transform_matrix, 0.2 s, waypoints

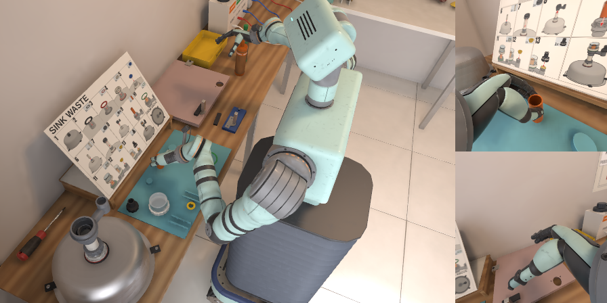R 421 -404 1057, 52 63 -57, 77 -64 0, 81, tips 13 -10 103, 18 89 104, 3 90 105. L 492 17 820, 52 -37 -77, -58 -82 0, 21, tips 13 -22 104, 20 -56 105, 5 -56 105. Base. Camera 30 681 1839, 19 -61 -77, -93 -37 6
right matrix: 0.368 0.768 0.523 0.421 0.441 -0.640 0.629 -0.404 0.818 -0.001 -0.575 1.057; gripper: 0.081; thumb: 0.013 -0.010 0.103; index: 0.018 0.089 0.104; middle: 0.003 0.090 0.105
left matrix: 0.628 -0.576 0.523 0.492 -0.441 -0.817 -0.371 0.017 0.641 0.002 -0.767 0.820; gripper: 0.021; thumb: 0.013 -0.022 0.104; index: 0.020 -0.056 0.105; middle: 0.005 -0.056 0.105
base: 0.000 0.000 0.000

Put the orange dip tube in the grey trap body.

right matrix: 0.368 0.768 0.524 0.422 0.442 -0.640 0.629 -0.404 0.818 0.000 -0.575 1.057
left matrix: 0.628 -0.576 0.523 0.493 -0.441 -0.817 -0.371 0.017 0.642 0.003 -0.767 0.833; gripper: 0.006; thumb: 0.015 -0.044 0.097; index: 0.019 -0.046 0.102; middle: 0.005 -0.044 0.101
